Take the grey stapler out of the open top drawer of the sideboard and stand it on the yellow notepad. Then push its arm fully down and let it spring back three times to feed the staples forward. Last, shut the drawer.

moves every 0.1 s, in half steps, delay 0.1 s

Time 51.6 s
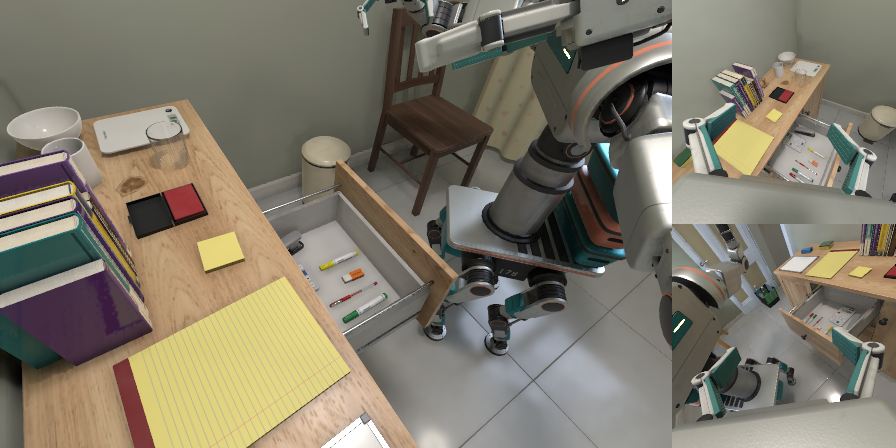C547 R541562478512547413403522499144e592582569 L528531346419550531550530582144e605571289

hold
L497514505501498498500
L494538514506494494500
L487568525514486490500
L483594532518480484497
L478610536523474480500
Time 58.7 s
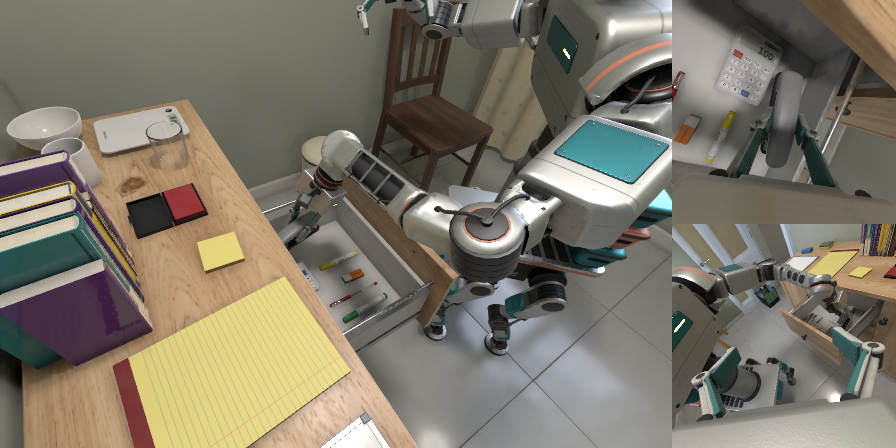C547 R541562478512547413403522499144e592582569 L485654394460592498431472567035e559585327

L544380486
L535374477
L527372471e510430464
L521374466
L518380469
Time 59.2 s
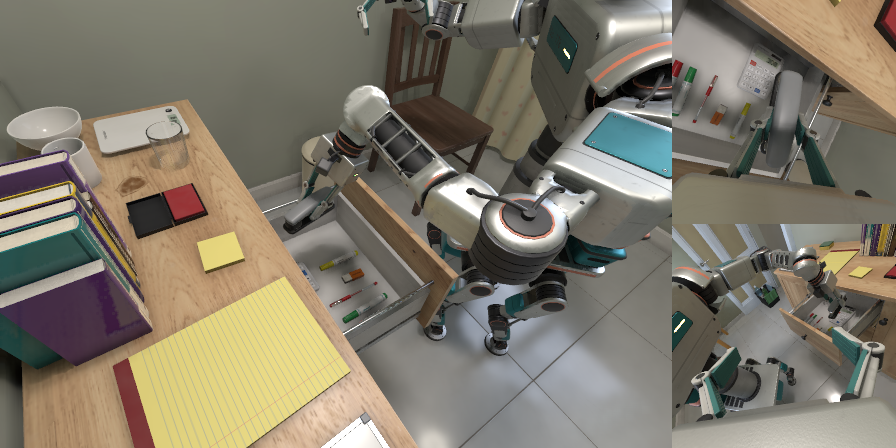C547 R541562478512547413403522499144e592582569 L493628390460592498431472567035e561572318

L515400474
L509422481
L505454488
hold
hold
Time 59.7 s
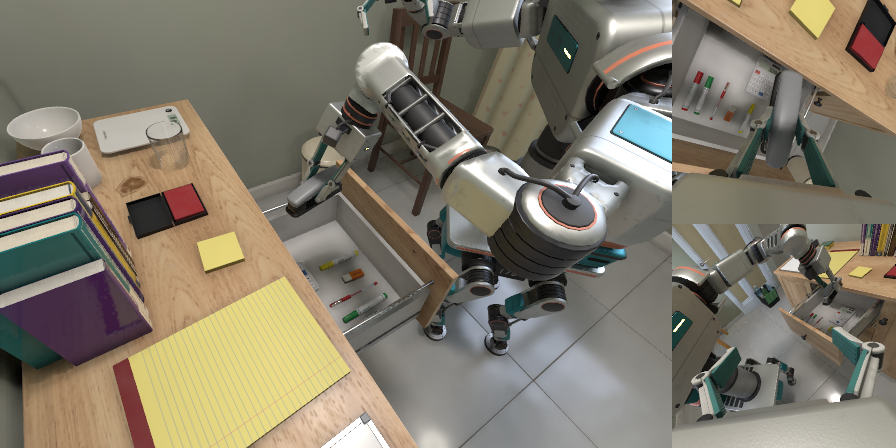C547 R541562478512547413403522499144e592582569 L495614386461592498431472567035e563565315

hold
hold
L495494478498502501500
L488490455498504501500
L478486421500506500500
L473484399499506498500
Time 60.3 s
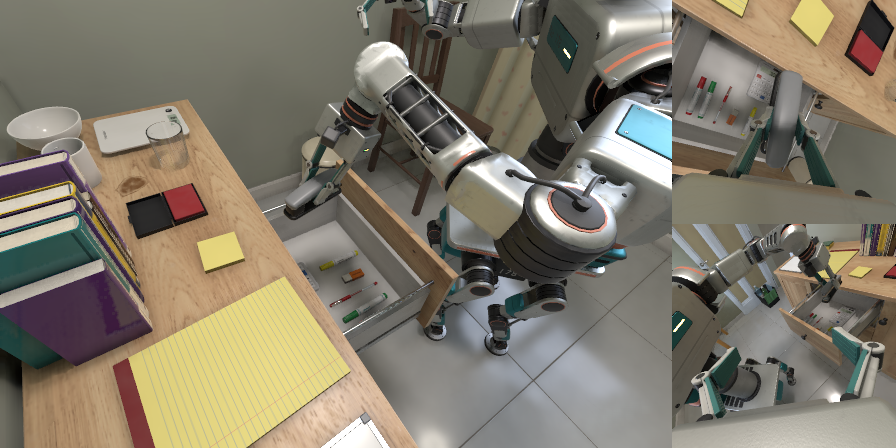C547 R541562478512547413403522499144e592582569 L493612379461592498432473568035e566564312

L469482384499506498500
L469482378499506498500
L468482374500506500500
L467484372500506500500
L467488372498506499500
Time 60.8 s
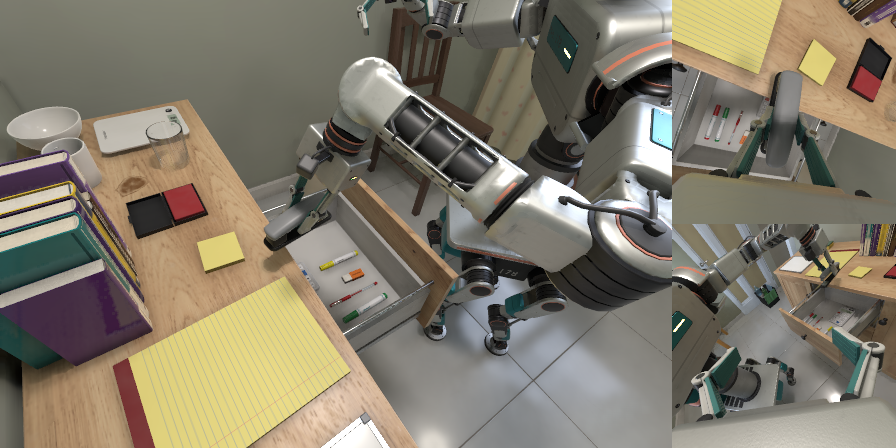C547 R541562478512547413403522499144e592582569 L486609354462593500435474571035e576562302

L466490375498506499500
L466494375498506499500
L465496373498506499500
L467500372498508501500
L467502372498508501500
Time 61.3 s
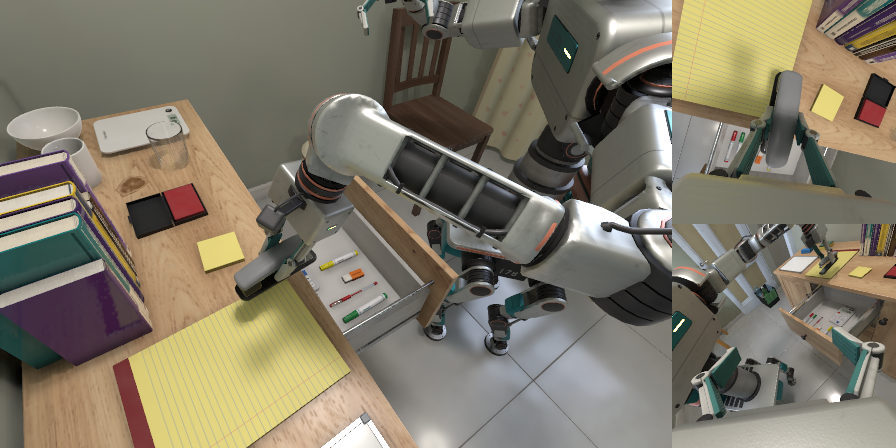C547 R541562478512547413403522499144e592582569 L480608330464593501438476574035e581561299

L467506372498506501500
L468510376498506499500
L471530394
L479548417498504499500
L487556450
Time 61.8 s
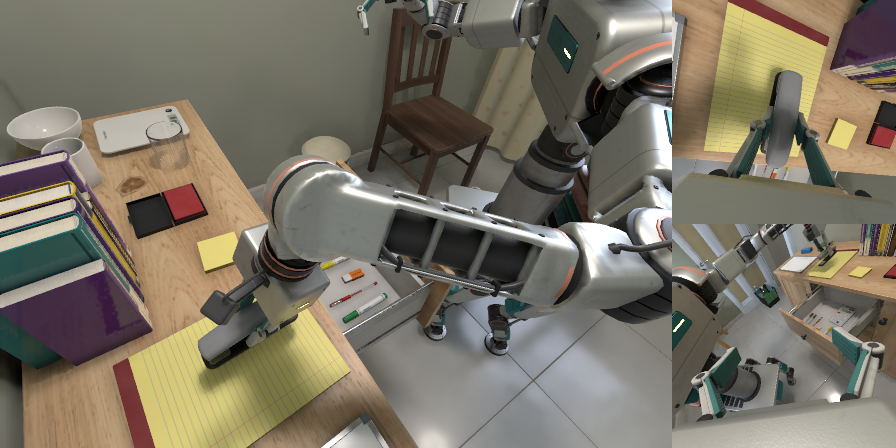C547 R541562478512547413403522499144e592582569 L473613303466594503442476578035e579562300

L493552477
L498542494e502506499
L501532502
L502520501
hold
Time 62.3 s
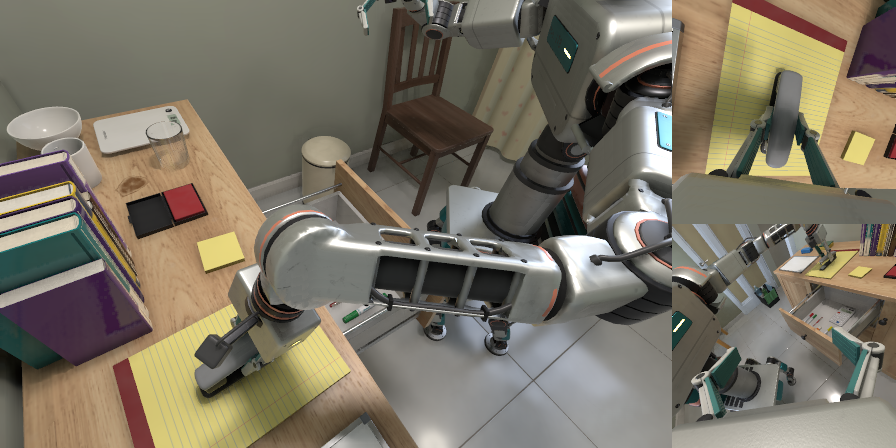C547 R541562478512547413403522499144e592582569 L472622300466594502442477578035e579563301

hold
hold
L500500500
hold
L500502500502500499521
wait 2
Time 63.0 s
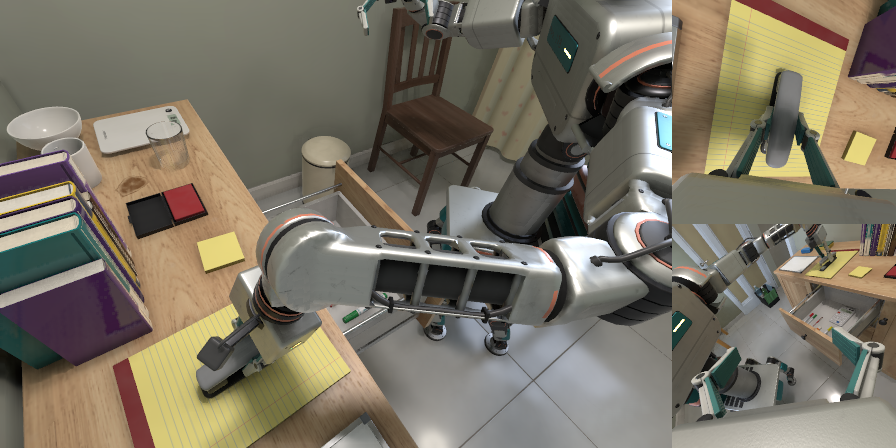C547 R541562478512547413403522499144e592582569 L472622300466594503442476578037e579563301

hold
hold
hold
L501488498498502499500
L504468493493502498500
L507446489489502497500
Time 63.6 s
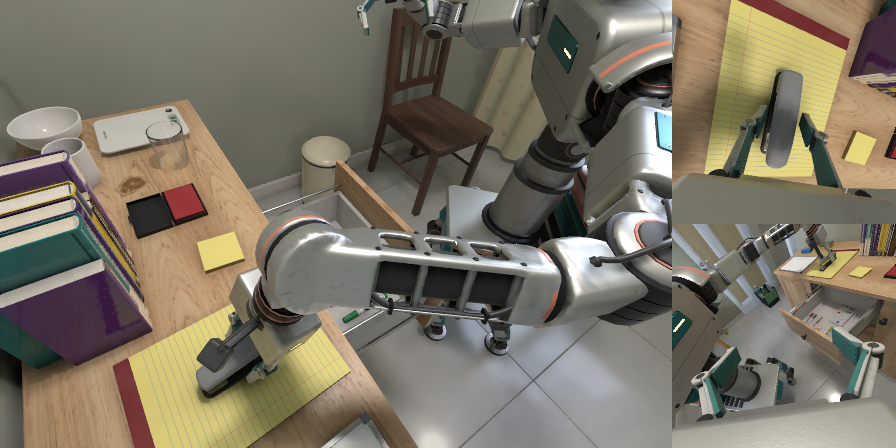C547 R541562478512547413403522499144e592582569 L472621300466594502442477578056e579563301

L511430488484500496500
L518430497482500495500
L526442515481500493500
L531458532481500493460
L532476544484502495460
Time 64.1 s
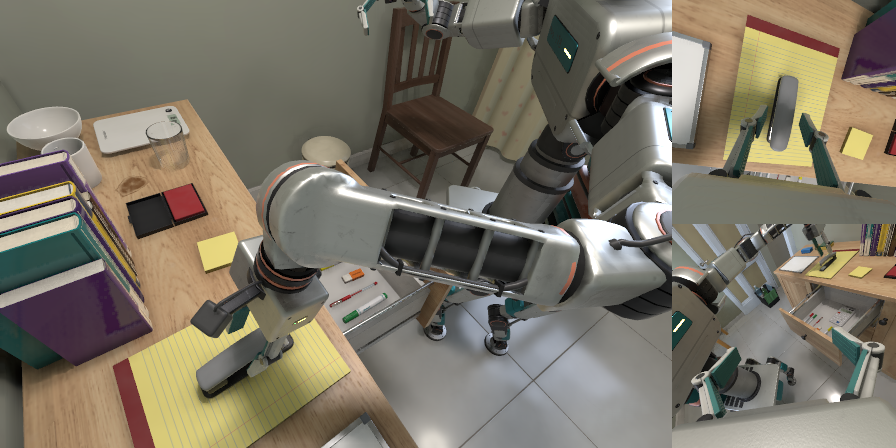C547 R541562478512547413403522499144e592582569 L476608300469595492442488581056e580558300

L526488538488500495460
L516496524495500497460
L505498509499500498480
hold
L500500500
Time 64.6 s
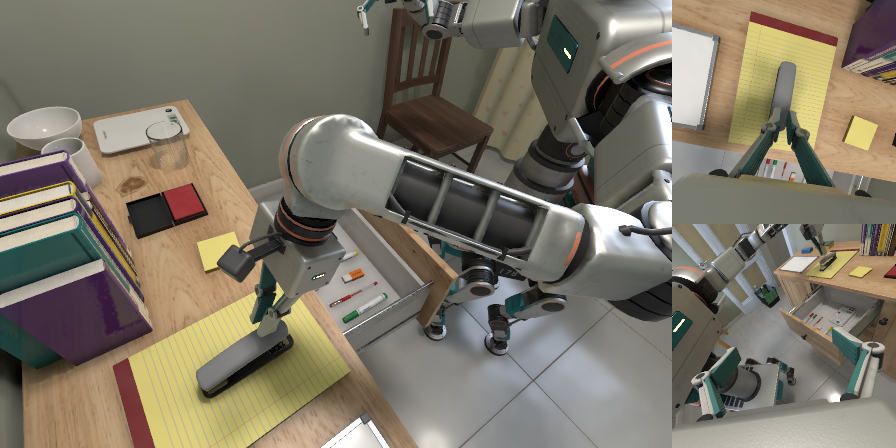C547 R541562478512547413403522499144e592582569 L480606305471594486442494581000e581558299

L501500502500500500500
hold
L500500500
hold
hold
L500528500
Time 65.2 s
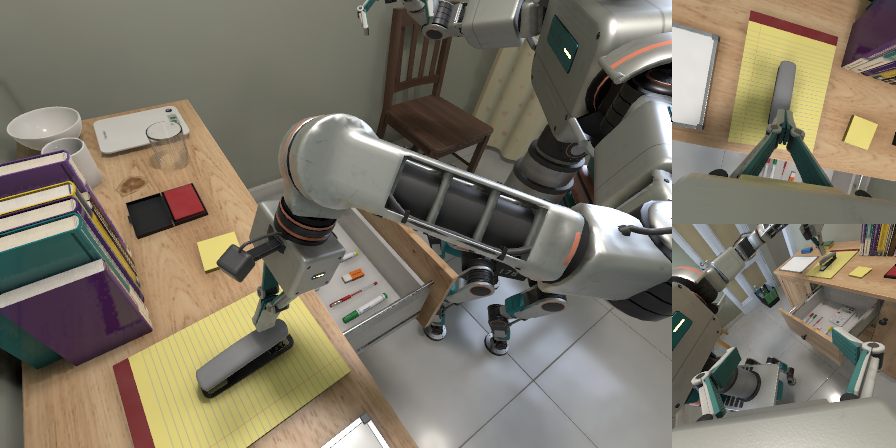C547 R541562478512547413403522499144e592582569 L480606305471595486442494581000e581558299

L502552499
L506570500
L506562500
L507542502
L502520501
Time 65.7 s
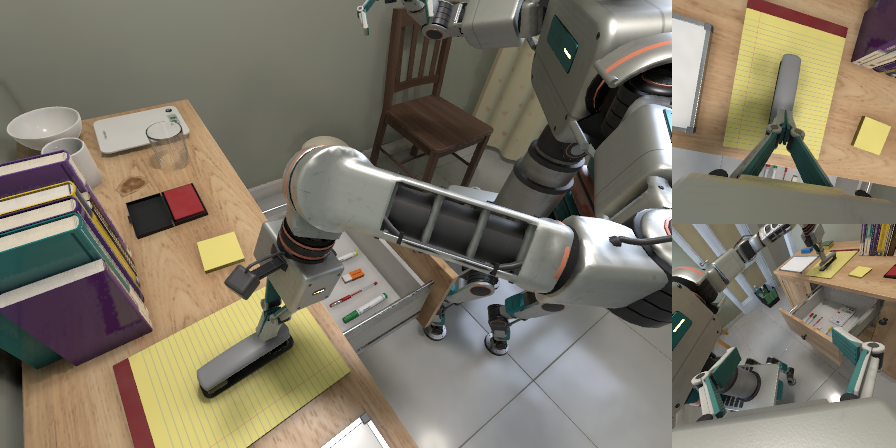C547 R541562478512547413403522499144e592582569 L480616306470594486442494581000e582561298

L499498498
L497478497
L494456495
L494444495
L498478499
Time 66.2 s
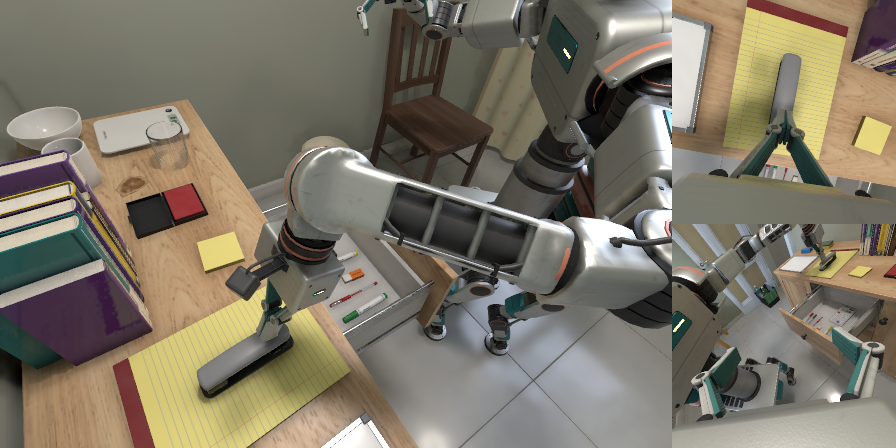C547 R541562478512547413403522499144e592582569 L480612305471595486442494581000e581559299

L500518500
L505550503
L506556505
L506540505
L502520501
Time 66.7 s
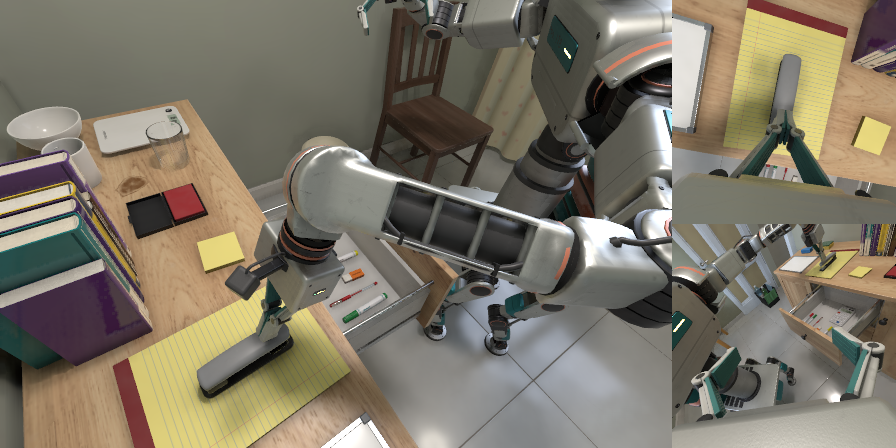C547 R541562478512547413403522499144e592582569 L480616306470594486442494581000e583561298

L498498499
L495478497
L494456495
L494446495
L498478499
